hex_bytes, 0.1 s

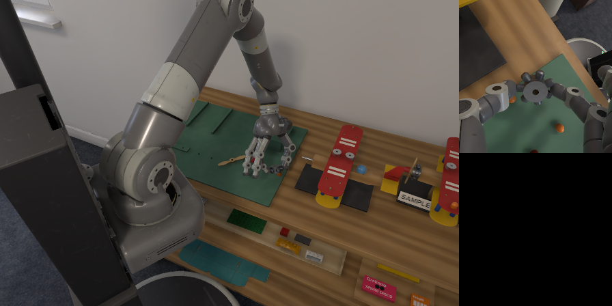R 137 796 810, 11 83 -54, -89 -16 -43, 46, tips 0 -38 176, 30 94 176, 0 31 178, -30 94 176. Base. Camera 1636, -1 67 74, 100 2 0

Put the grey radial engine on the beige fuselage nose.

7FE79C7D787B9AE719CB1800800800800800800800800800800800800800800800
